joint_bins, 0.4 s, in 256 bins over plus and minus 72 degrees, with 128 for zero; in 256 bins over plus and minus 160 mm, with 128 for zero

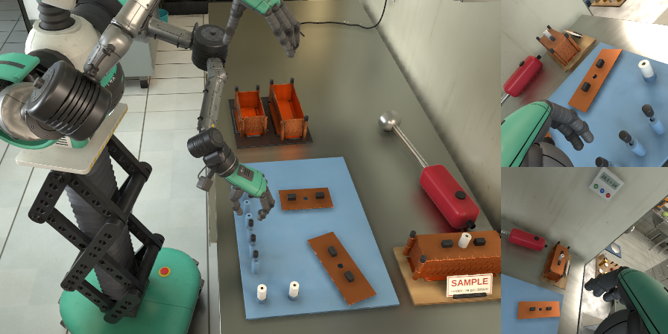R joints 123 34 -73 83 -96 103 -132, 480 -132 577, 0 0 -100, 100 0 0, 96, tips 15 -12 123, 21 106 124, 4 106 125, -13 107 122, -28 104 102. L joints 80 1 -97 83 42 -81 91, 469 -135 121, 0 0 -100, -100 -3 0, 36, tips 15 -21 124, 24 -72 125, 6 -72 126, -10 -40 66, -22 -39 60. Torso joints 385. Base. Camera 596 -900 990, -12 72 -68, 98 18 1

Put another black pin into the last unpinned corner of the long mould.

128 128 128 128 128 128 128 255 128 128 128 128 128 128 128 128 128 128 128 128 128 128 128 127 127 128 127 128 129 128 94 128 128 128 128 128 128 128 128 128 128 128 128 128 128 128 128 128 128 128
